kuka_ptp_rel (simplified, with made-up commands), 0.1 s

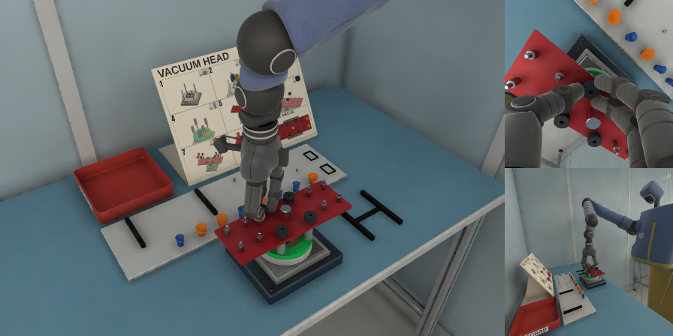R joints 123 18 -127 117 -57 16 -131, 664 -47 142, 2 -4 -100, 69 -72 5, 10, tips 0 -18 175, 15 16 177, -15 14 177. Torso joints 661. Base. Camera 101 261 755, 70 -35 -63, -45 -89 0

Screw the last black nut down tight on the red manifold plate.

PTP_REL {A1 0.30, A2 0.00, A3 -0.39, A4 0.19, A5 0.61, A6 -0.15, A7 -5.82}
GRIP(11.7)
SET_index({index_x 0.0, index_y 2.1, index_z 0.0})
SET_middle({middle_x 0.0, middle_y 3.0, middle_z 0.0})
